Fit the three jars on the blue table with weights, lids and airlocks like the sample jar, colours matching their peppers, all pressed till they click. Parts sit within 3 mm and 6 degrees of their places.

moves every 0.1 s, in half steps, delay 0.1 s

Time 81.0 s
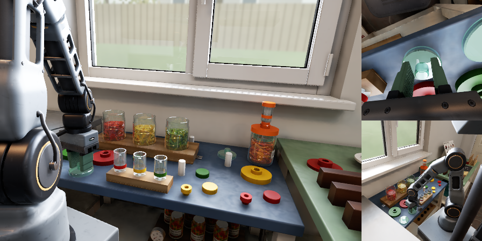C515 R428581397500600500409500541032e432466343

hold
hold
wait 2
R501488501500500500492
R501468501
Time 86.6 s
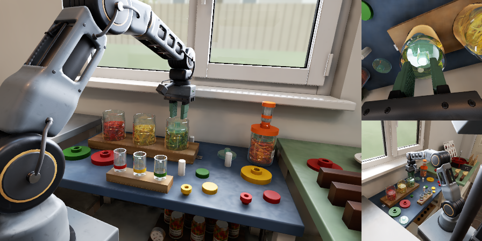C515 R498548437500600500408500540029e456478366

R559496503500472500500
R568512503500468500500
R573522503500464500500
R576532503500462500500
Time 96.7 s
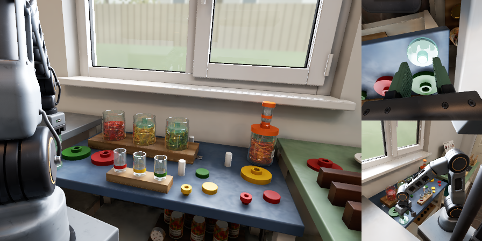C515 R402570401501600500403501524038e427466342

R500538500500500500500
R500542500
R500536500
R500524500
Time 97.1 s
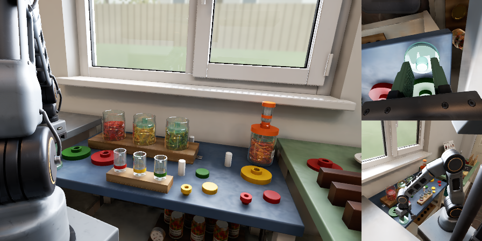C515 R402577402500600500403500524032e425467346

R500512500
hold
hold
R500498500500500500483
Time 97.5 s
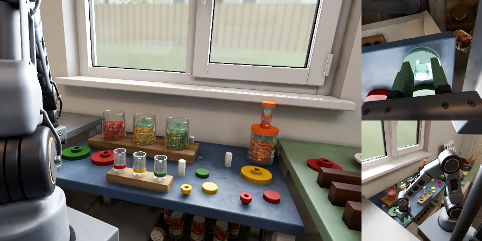C515 R402581402500600500403500524032e424468349

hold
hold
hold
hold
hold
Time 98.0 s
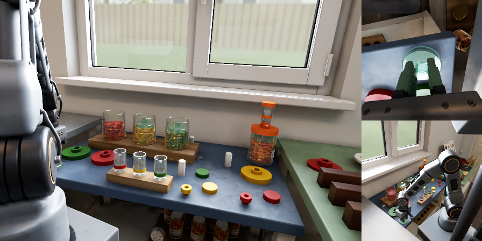C515 R402581402500600500403500524021e424468349

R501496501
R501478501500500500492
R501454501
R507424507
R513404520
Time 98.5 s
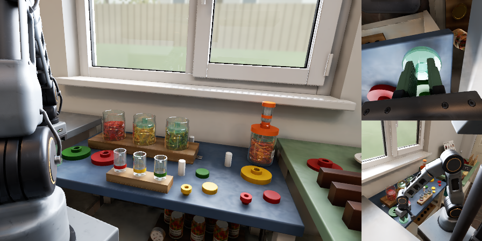C515 R402576402500600500403500524021e426467346

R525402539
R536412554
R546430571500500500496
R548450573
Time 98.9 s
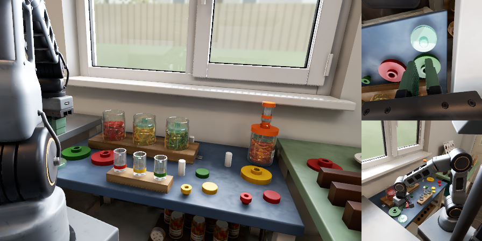C515 R407557409500600500403500524013e430465338

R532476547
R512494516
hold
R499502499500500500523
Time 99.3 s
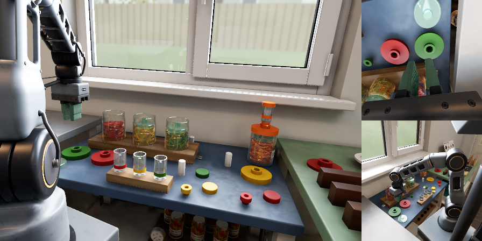C515 R413550419500600500403500524015e430466343

R495510491
R489524483
R480542469
R473558459
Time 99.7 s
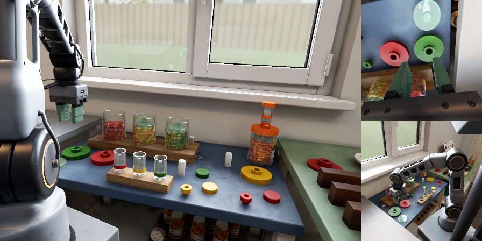C515 R413551418500600500403500524037e430466342

R471564453
R469564455
R475552464
R483538472500500500500
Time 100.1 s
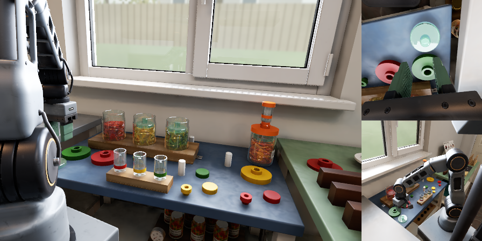C515 R406565408500600500403500524038e428466342

R492520486
hold
R500500500
hold
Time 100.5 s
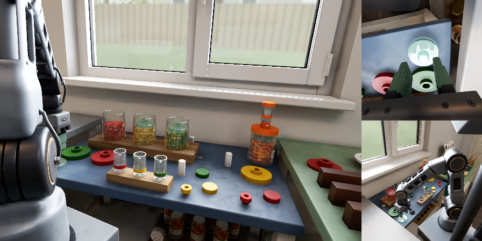C515 R404570405500600500403500524038e427466343

R500500500500500500494
R499510501
R497524503
R496536501
R497542500
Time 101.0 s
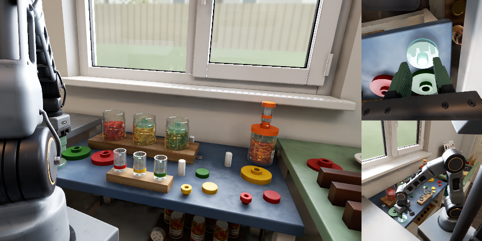C515 R404574405500600500403500524035e426467345

R500536500
R500526500
R500514500
hold
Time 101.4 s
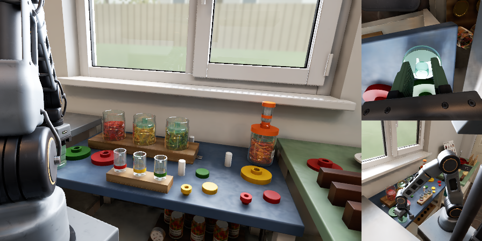C515 R403580405500600500403500524032e424468350

hold
R500498500500500500483
hold
hold
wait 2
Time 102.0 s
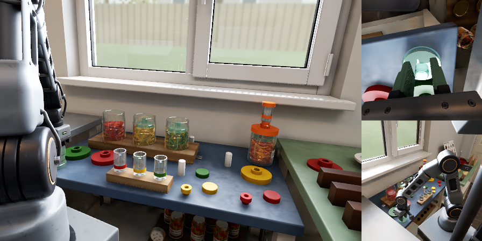C515 R403580405500600500403500524025e424468351

hold
R501498501
R501480501500500500492
R503456503
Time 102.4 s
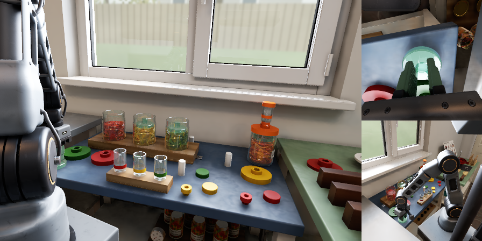C515 R403580405500600500403500524021e424468351

R508428512
R516410523
R527404541
R537412555
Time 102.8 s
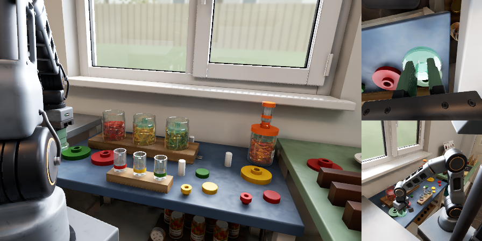C515 R406565408500600500403500524021e428466343

R546428571
R553440579
R556450585
R557454586
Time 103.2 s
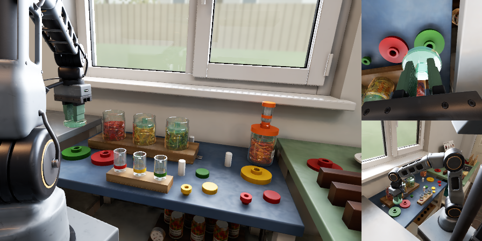C515 R416550423500600500403500524021e430466345

R557458586
R559458585
R557460583
R553466579
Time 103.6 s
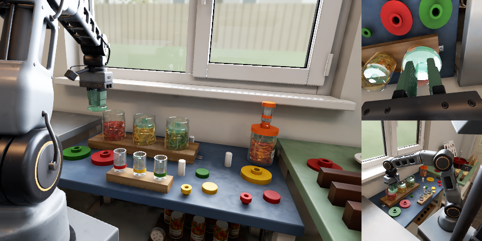C515 R428541441500600500403500524021e432470357

R540484561
R525504539
R512510519
hold
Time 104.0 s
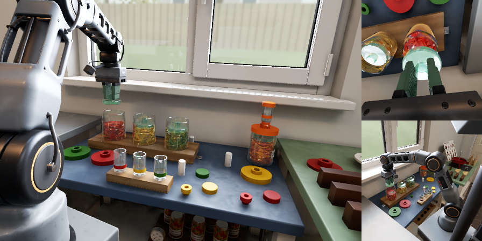C515 R436539452500600500403500524021e434476368

hold
hold
R502516496
R503532494
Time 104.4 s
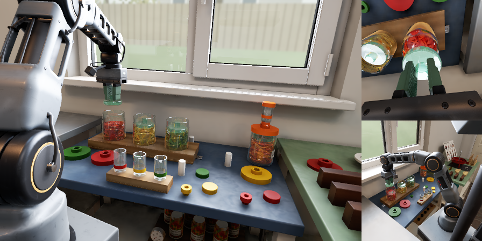C515 R436539452500600500403500524021e434476368

R504540496
R501542499
R500546500
R500550500
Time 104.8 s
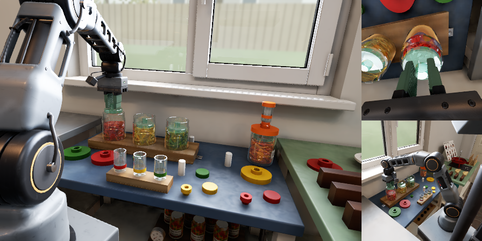C515 R436548452500600500403500524021e434477369

R500544500
R501536499
R500520500
R500506500
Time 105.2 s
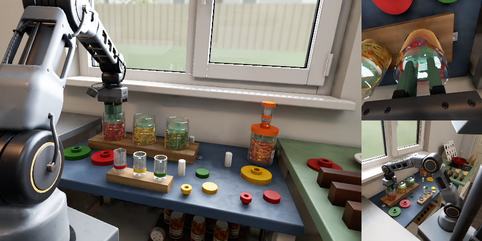C515 R436557452500600500403500524021e434478372

hold
hold
R500500500500500500510
R500500500500500500508
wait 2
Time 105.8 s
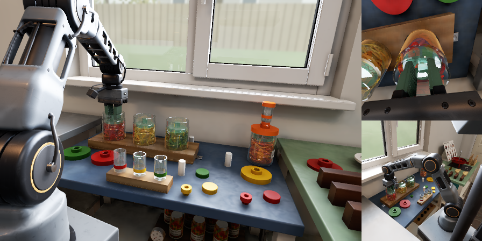C515 R436557452500600500403500524026e434478372

R500494500
R500484500
R500474500
R500468500
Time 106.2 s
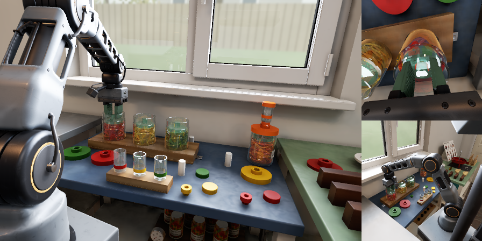C515 R436556452500600500403500524029e434478371

R500460494500500500521
R502450487500502500500
R501456469500506500500
R502476446500510500500
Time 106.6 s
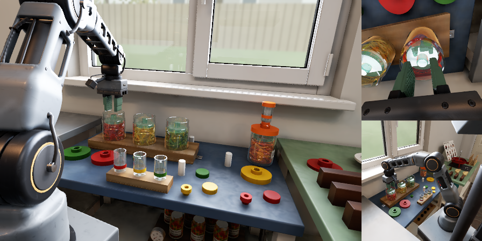C515 R436548451500600500403500525029e434476368

R505502425500514500500
R507526413500516500500
R505548411499516501500
R505562417499516501500
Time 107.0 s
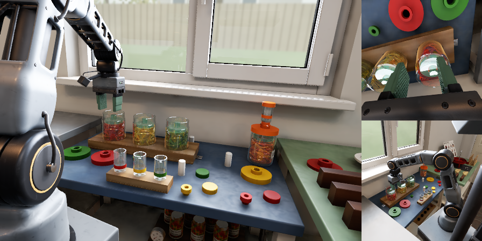C515 R437546439500600501405500532050e435470356

R504574431500514500500
R504584448499510499500
R501580466499506499500
R501564483
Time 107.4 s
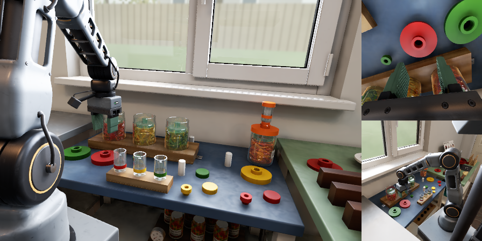C515 R438560423500600501409500542050e435467350

R499540493
R500518497
R500504500
hold
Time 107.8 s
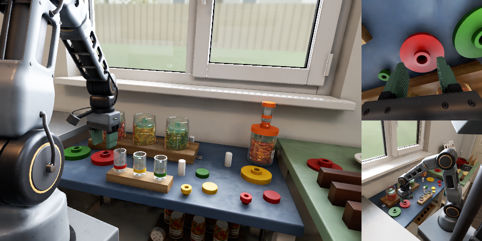C515 R438572420500600500410500543050e435469353

hold
hold
R501510501500500500494
R501524501
R501536501
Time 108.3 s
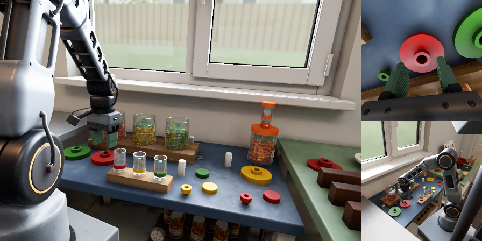C515 R438572420500600500410500543050e435469354

R499540501
R500534500
R500522500
R500510500
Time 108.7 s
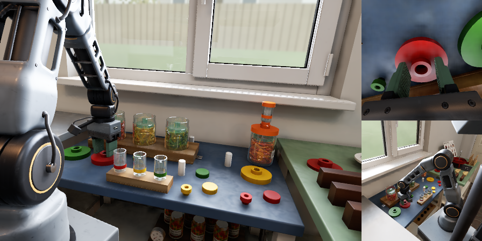C515 R438580420500600500410500543044e435471359

R500504500
R500502500500500500476
hold
hold
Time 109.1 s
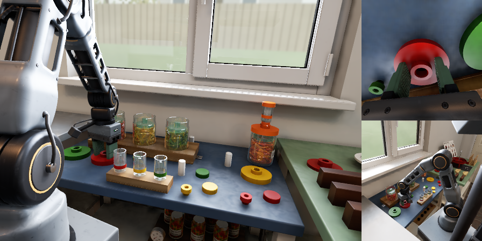C515 R438581420500600500410500543044e435471360

hold
hold
hold
R500498500
R500482500
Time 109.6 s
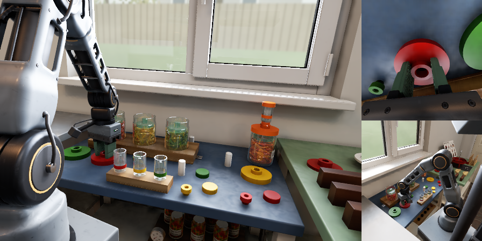C515 R438581420500600500410500543032e435471360

R500460500
R500430500
R500410500
R501398504
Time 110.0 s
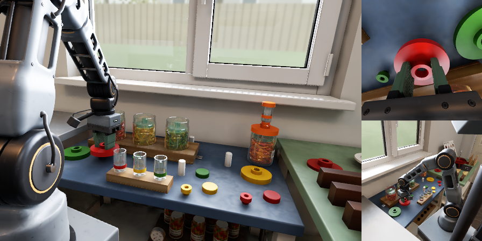C515 R438573420500600500410500543032e435469354

R501396510
R499400525
R498410545
R496430569
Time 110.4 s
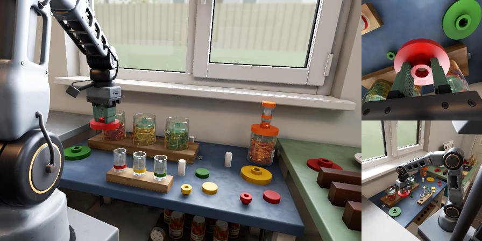C515 R438549423500600500410500543032e434466345

R495452589
R496474599
R496490599
R495500580
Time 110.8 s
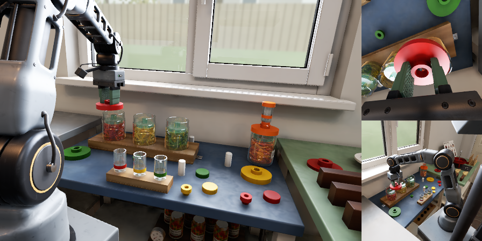C515 R437540441500600499410501543032e434470357

R496502558
R497502530
hold
hold
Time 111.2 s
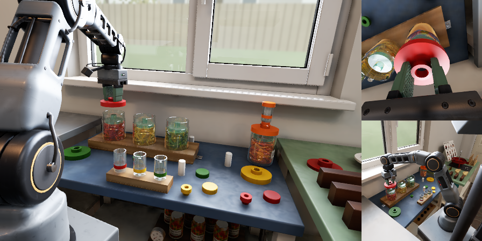C515 R436540452500600500410500543032e434476368

hold
R501516501
R501532501500498500500
R500538500
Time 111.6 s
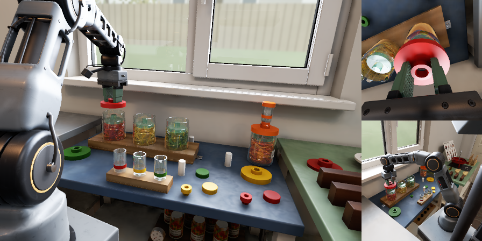C515 R436542452500600500410500543032e434476368

R500532500501498501500
R500526500
R500524500
R500522500
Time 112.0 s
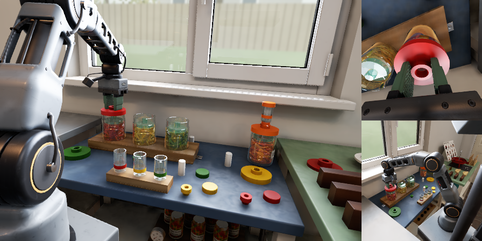C515 R437549452500600500409500542032e435477370

R500522500
R500526500
R500536500
R500536500
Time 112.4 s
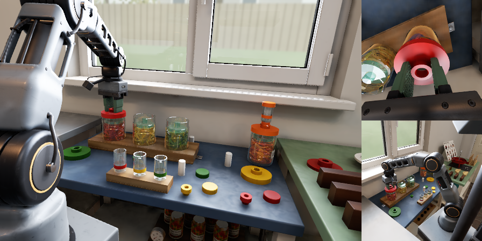C515 R437551452500600501409499542032e435477370

hold
hold
R500518500497498500510
R500502500
R500500500
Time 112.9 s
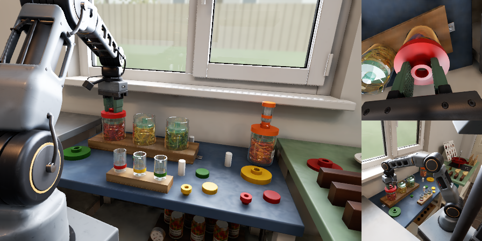C515 R437551452500600501409500542032e435477370

hold
R499498499
R499496499
R500480500
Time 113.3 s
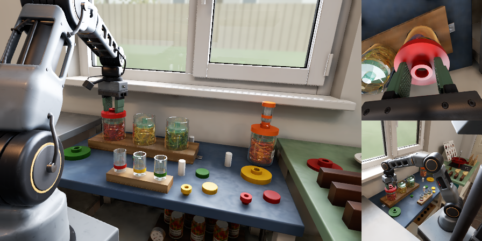C515 R436550452500600500409500542042e435477370

R497466497500500500508
R486462485
R470470470
R451488453
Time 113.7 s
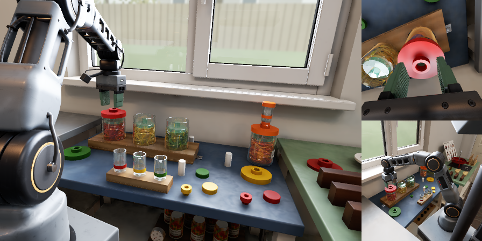C515 R435545451500600500409500542050e434476368

R438510438
R431528430500502500500
R435540432
R442556439
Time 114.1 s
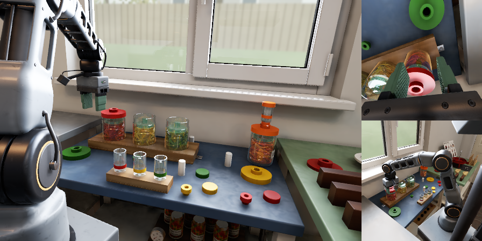C515 R421547437500600501409500542050e431471358

R450570448
R463582463
R474584475
R486572488
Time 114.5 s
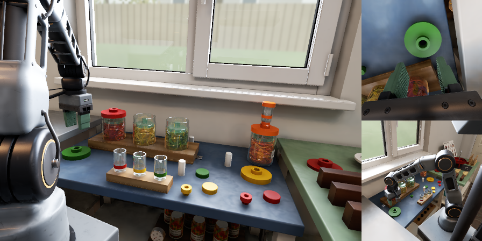C515 R412562428500600500409500542050e428470355

R495554494
R500528497
R500510500
hold
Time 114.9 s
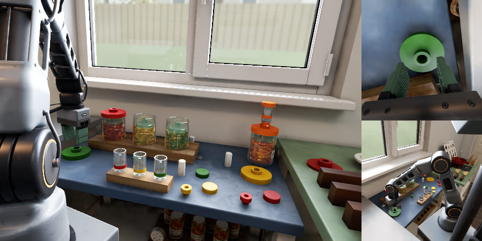C515 R411572426500600500409500543050e426472359

hold
R500510500500500500494
R500524500
R500536500
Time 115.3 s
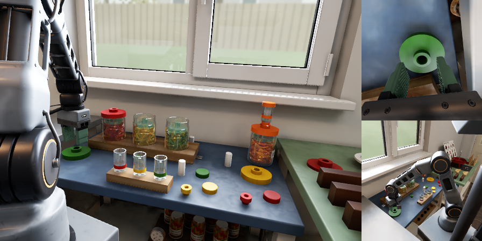C515 R411573426500600500410500543050e426472360

R500540500
R500534500
R500522500
R500510500
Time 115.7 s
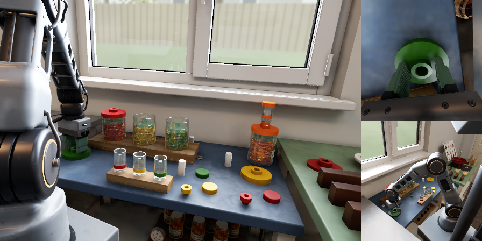C515 R411580427500600500410500543044e425474364

hold
hold
R500502500500500500476
hold
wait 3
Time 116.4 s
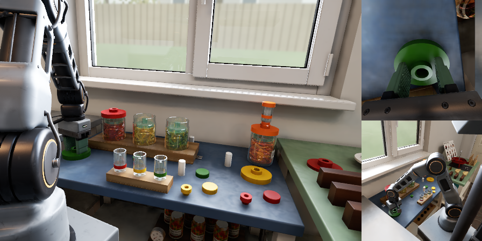C515 R411581427500600501410500543041e425474364

hold
hold
hold
R500490500
R500470500
